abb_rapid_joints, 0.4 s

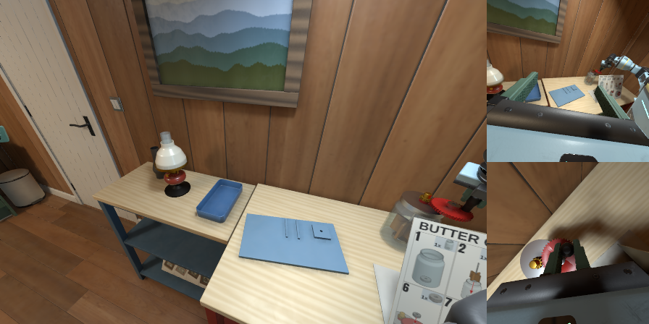R joints 88 100 -74 91 -114 79 64, 324 -761 1095, 17 -47 -87, -95 -32 -1, 22. L joints 59 58 0 130 -72 60 2, 367 202 1364, 45 -88 -14, -89 -46 2, 110. Torso joints 501. Base. Camera 122 -24 1451, 83 -23 -51, -27 -96 0
T_ROB_R: MoveAbsJ [88.0,100.1,-73.8,90.6,-114.2,78.6,64.2], vmax, fine, tool0;
T_ROB_R: g_MoveTo 21.6;
T_ROB_L: MoveAbsJ [58.5,58.5,-0.3,130.4,-72.3,60.0,2.0], vmax, fine, tool0;
T_ROB_L: g_MoveTo 110.0;
Set_torso [501.2];
Set_base [0.0,0.0,0.0];

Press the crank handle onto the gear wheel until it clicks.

T_ROB_R: MoveAbsJ [86.8,99.9,-75.2,89.7,-114.1,76.1,64.8], vmax, fine, tool0;
T_ROB_R: g_MoveTo 1.3;
T_ROB_L: MoveAbsJ [59.4,58.3,-1.2,130.4,-72.8,60.0,2.3], vmax, fine, tool0;
